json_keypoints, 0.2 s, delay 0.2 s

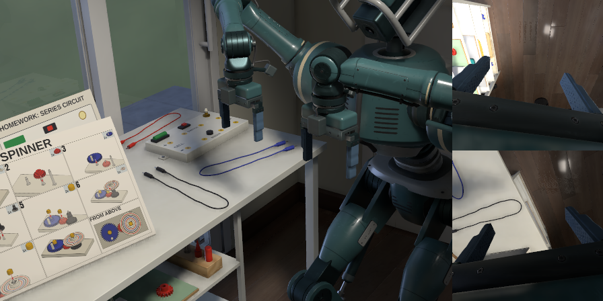R 381 -168 993, 0 0 -100, 0 100 0, 110. L 396 130 1007, 0 0 -100, 0 100 0, 110. Base. Camera 1313 989 1615, -55 -72 -41, -78 63 -6
{"right": {"points": [380.7, -168.1, 1113.2, 380.6, -233.0, 993.2, 380.7, -103.0, 993.3]}, "left": {"points": [395.8, 129.7, 1127.2, 395.8, 194.5, 1007.1, 395.9, 64.5, 1007.3]}, "base": [0.0, 0.0, 0.000]}

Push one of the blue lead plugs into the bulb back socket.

{"right": {"points": [376.9, -179.2, 1114.0, 373.6, -246.9, 995.6, 373.5, -117.0, 992.7]}, "left": {"points": [395.9, 129.7, 1126.2, 395.9, 194.6, 1006.1, 396.0, 64.6, 1006.2]}, "base": [-0.1, 0.0, 0.000]}
